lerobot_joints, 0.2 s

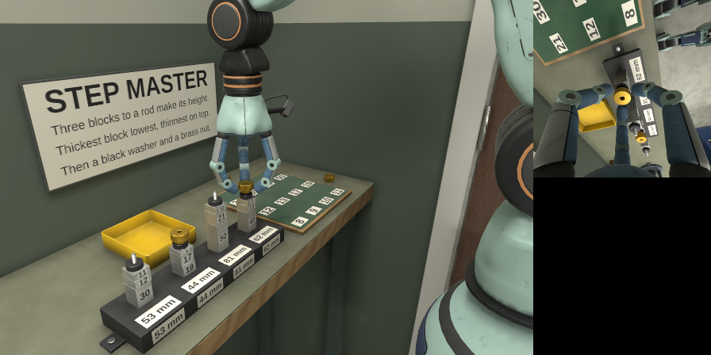R joints -5 7 120 -1 45 -126, 376 34 109, 0 0 -100, -66 75 0, 33, tips 0 -25 146, 21 12 147, -21 12 146. Torso joints 271. Base. Camera 12 482 354, 54 -75 -38, -82 -58 -1
{"j1.pos": -4.9, "j2.pos": 6.9, "j3.pos": 120.1, "j4.pos": -0.6, "j5.pos": 44.8, "j6.pos": -126.2, "grip.pos": 23, "thumb_x.pos": 0.0, "thumb_y.pos": -24.6, "thumb_z.pos": 146.3, "index_x.pos": 21.1, "index_y.pos": 12.1, "index_z.pos": 146.7, "middle_x.pos": -20.6, "middle_y.pos": 12.0, "middle_z.pos": 146.3, "t1.pos": 271.3, "forward.pos": 0.0, "left.pos": 0.0, "turn_left.pos": 0.0}

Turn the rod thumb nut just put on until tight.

{"j1.pos": -4.9, "j2.pos": 7.0, "j3.pos": 120.0, "j4.pos": -0.7, "j5.pos": 45.0, "j6.pos": -154.8, "grip.pos": 21, "thumb_x.pos": 0.0, "thumb_y.pos": -22.6, "thumb_z.pos": 146.3, "index_x.pos": 18.7, "index_y.pos": 10.7, "index_z.pos": 146.7, "middle_x.pos": -18.7, "middle_y.pos": 11.0, "middle_z.pos": 146.3, "t1.pos": 271.3, "forward.pos": -0.1, "left.pos": 0.2, "turn_left.pos": 0.0}
